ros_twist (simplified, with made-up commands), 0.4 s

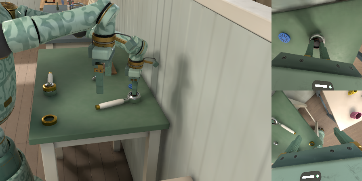R 589 -153 1130, -1 0 -100, 0 -100 0, 110. L 652 185 913, 0 0 -100, 0 -100 0, 20. Camera 762 -934 1548, -8 87 -49, 99 12 5

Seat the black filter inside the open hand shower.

right_twist: {linear: {x: 0.000, y: 0.000, z: 0.000}, angular: {x: 0.00, y: 0.00, z: 0.00}}
right_gripper: {position: 0.110}
left_twist: {linear: {x: -0.002, y: 0.001, z: -0.006}, angular: {x: 0.00, y: 0.00, z: 0.00}}
left_gripper: {position: 0.014}
